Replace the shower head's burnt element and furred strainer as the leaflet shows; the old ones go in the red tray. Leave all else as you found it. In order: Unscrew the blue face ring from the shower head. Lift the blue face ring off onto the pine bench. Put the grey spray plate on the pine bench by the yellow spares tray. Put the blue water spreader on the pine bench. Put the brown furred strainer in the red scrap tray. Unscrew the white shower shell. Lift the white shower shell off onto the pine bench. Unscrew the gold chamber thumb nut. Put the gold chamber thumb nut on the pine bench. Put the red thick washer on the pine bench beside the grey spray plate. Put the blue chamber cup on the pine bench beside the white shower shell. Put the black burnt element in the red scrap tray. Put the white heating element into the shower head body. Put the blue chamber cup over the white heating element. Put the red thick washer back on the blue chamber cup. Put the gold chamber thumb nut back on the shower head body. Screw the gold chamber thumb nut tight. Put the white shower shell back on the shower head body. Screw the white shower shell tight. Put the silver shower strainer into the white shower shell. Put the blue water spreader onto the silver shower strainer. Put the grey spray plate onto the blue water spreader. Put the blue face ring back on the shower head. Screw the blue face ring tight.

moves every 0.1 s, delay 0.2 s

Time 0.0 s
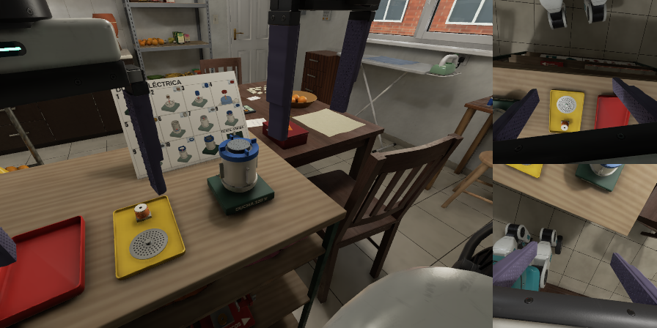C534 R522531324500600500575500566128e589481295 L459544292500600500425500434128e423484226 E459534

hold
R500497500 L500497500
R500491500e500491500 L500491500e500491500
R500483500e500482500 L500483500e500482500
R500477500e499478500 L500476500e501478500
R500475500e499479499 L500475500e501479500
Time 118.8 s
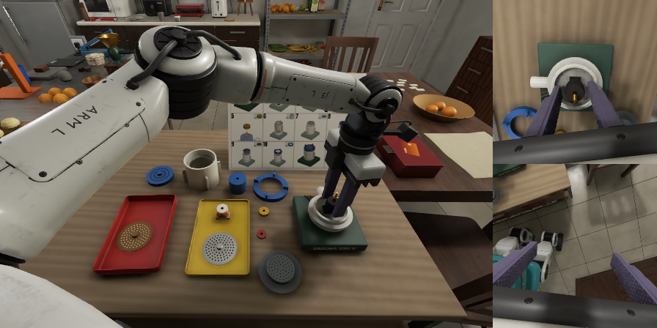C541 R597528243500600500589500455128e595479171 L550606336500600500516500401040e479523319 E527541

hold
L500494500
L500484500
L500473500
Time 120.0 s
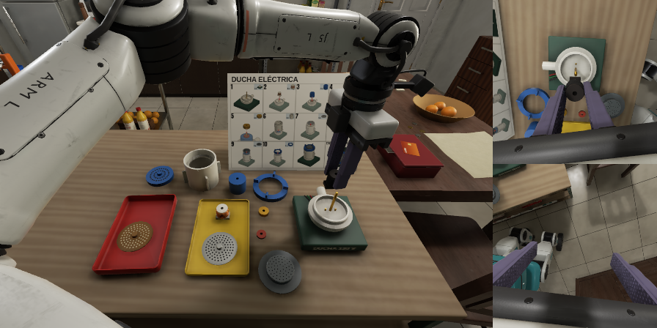C541 R597528243500600500589500455128e595478171 L544584336500600501521500402031e473511319 E527541

L442512505499488501500
L442512505500488501500
L442512504500488501500e446499500
L441512504499489501500e447501496
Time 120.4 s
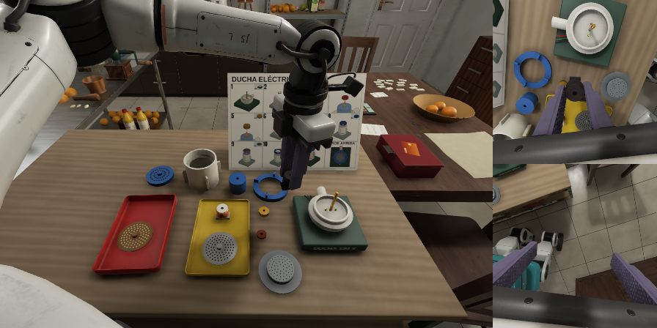C541 R597527243500600500589500455128e595479171 L520588338500600500537500407031e450508323 E527541

L442513505499489501500e448504493
L442513505500488501500
L442512505500488501500
L442512504499489500500
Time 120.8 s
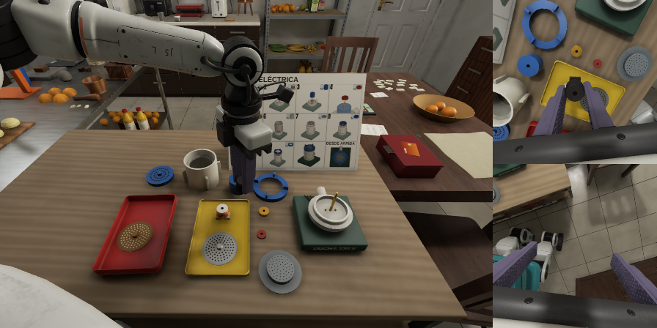C541 R597528243500600500589500455128e595479171 L495594340500600500553500415031e426509322 E527541

L442512504499489500500e450525481
L442513504500488501500
L442513505500488501500
L443513505500489501500e462528472
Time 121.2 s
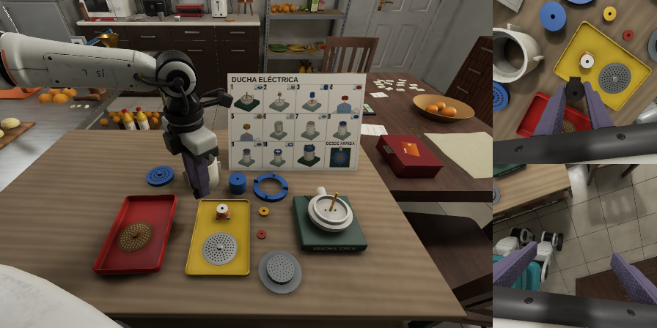C541 R597528243500600500589500455128e595479171 L469599342501600500567499426031e403517315 E527541

L444515504500489501500
L453519504500490501500
L467523503500492501500
L482519502500495501500
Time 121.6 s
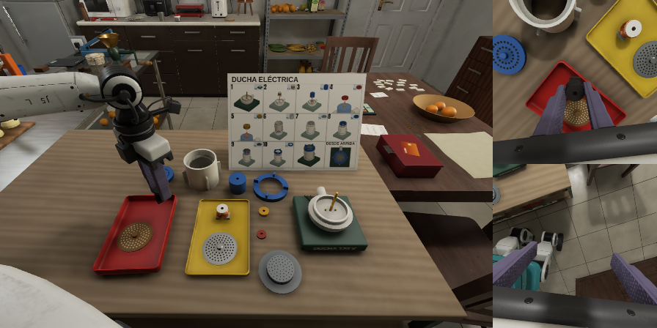C541 R597528243500600500589500455128e595479171 L445605344501600500579499439031e385530302 E527541

L493509501
hold
hold
L501509500
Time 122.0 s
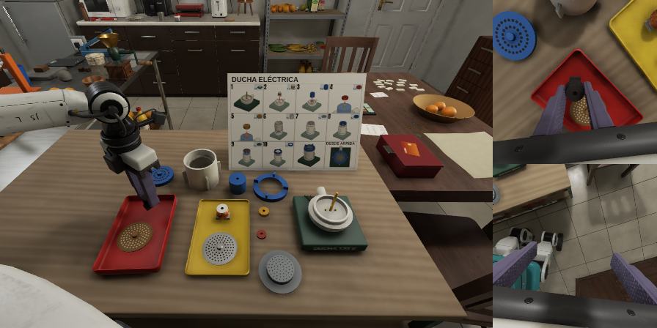C541 R597528243500600500589500455128e595479171 L437612345500600500583500444031e380534297 E527541

L501519500
L500520500
L500515500
L500507500
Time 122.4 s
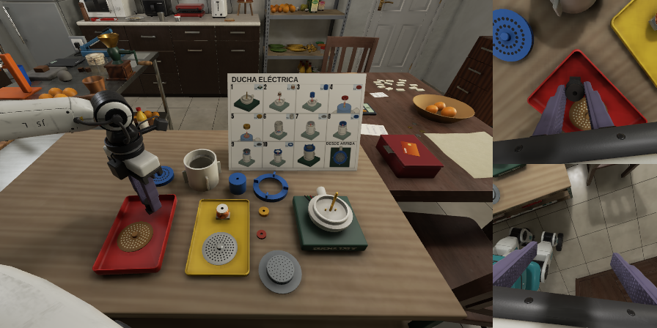C541 R597528243500600500589500455128e595479171 L438617345500600499582500443031e381534298 E527541

L500502500
hold
hold
L500501500500500500515
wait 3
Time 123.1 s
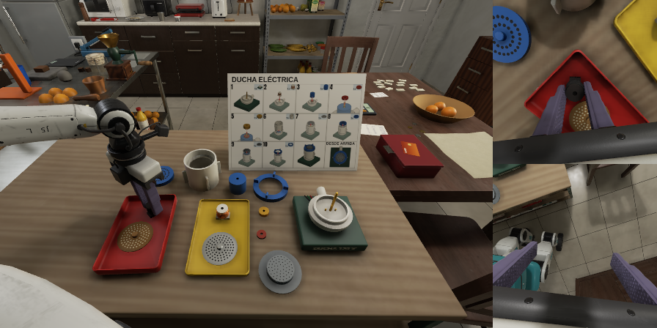C541 R597528243500600500589500455128e595479171 L438620345500600500583500444031e381534298 E527541

L500500500
hold
L500494500
L500484500
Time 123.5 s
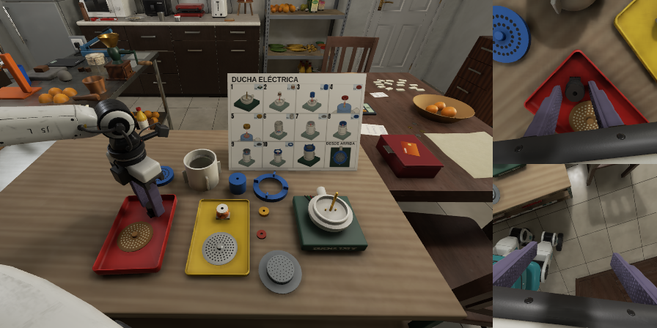C541 R597528243500600500589500455128e595479171 L438620345500600500583500444046e381534298 E527541

L506479500500503500500
L517480499500509500500
L531483499500516500500
L543488498500521501500
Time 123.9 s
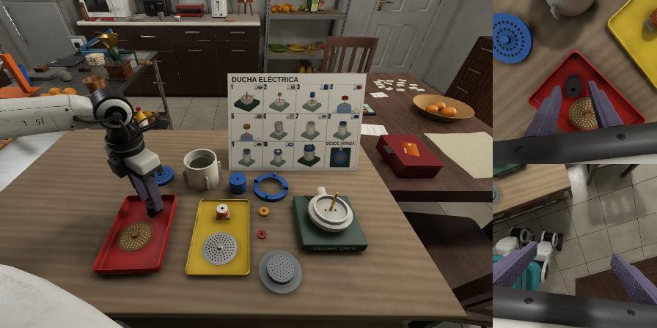C541 R597528243500600500589500455128e595479171 L440613345500600500580500441046e381534298 E527541

L551492497500523500500
L554494496500524500500
L554496497500524500500
L553499497499524499500
